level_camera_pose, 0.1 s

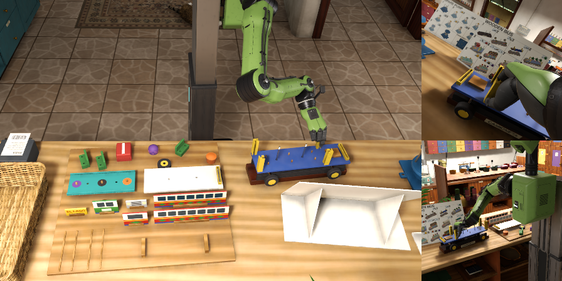R 457 1059 1043, 23 95 -20, 19 -25 -95, 5, tips 15 33 124, 15 61 125, 7 45 62, -10 43 56. Base. Camera 1172, 3 72 70, 100 -4 0
R614765511523595480519475405005t500500500i500500500m500500500r500500500 B500500500

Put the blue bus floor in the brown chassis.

R614766511522595479519475405000t499513496i502488496m500500501r500499501
